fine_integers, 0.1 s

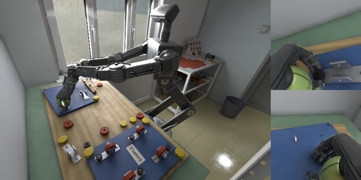R 711 8 47, 2 50 -87, 100 -1 2, 27, tips 15 26 125, 21 67 125, 4 68 125, -12 64 119, -28 70 109. L 671 226 50, 0 0 -100, -49 -87 0, 18, tips 15 -30 124, 24 -63 125, 6 -64 125, -10 -43 56, -22 -42 51. Base. Camera 364 882 565, -16 -84 -52, -99 14 8
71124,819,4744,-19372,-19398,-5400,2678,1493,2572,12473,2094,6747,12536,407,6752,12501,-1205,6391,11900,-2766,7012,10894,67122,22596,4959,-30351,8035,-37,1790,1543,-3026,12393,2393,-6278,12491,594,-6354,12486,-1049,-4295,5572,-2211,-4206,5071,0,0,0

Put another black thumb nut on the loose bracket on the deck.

70652,762,3259,-19317,-19175,-5128,2648,1510,2579,12476,2091,6677,12549,408,6680,12550,-1474,7338,12398,-2770,7032,10896,67189,22655,4945,-28485,13324,-7,283,1740,-4673,11888,2254,-5383,12199,578,-5364,12097,-1072,-4325,5561,-2169,-4203,5062,-2,8,-2
